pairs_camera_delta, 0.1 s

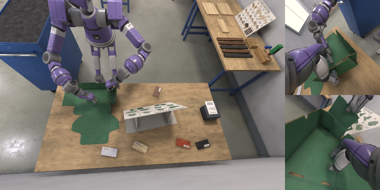R -423 48 1082, -7 54 84, 99 11 2, 24, tips 14 28 124, 21 67 125, 4 67 125, -12 68 122. L -233 -46 1017, -2 53 85, 99 -8 7, 17, tips 17 -17 106, 19 -56 108, 6 -43 74, -10 -40 66. Base. Camera 1039, 8 -44 -89

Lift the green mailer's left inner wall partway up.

R: position x=-5 y=+5 z=+16 rotation rx=+0.6 ry=-0.6 rz=+0.5 grip=+13 thumb thumb_x=+5 thumb_y=-9 thumb_z=+1 index index_x=+1 index_y=+7 index_z=+1 middle middle_x=+0 middle_y=+0 middle_z=+0 | L: position x=+3 y=+1 z=+1 rotation rx=+0.2 ry=+0.0 rz=+0.0 grip=-2 thumb thumb_x=-1 thumb_y=+0 thumb_z=-1 index index_x=+0 index_y=+5 index_z=+0 middle middle_x=+0 middle_y=-1 middle_z=-1 ring ring_x=+0 ring_y=+0 ring_z=-1 | base forward=+0 left=+0 turn_left=+0.0
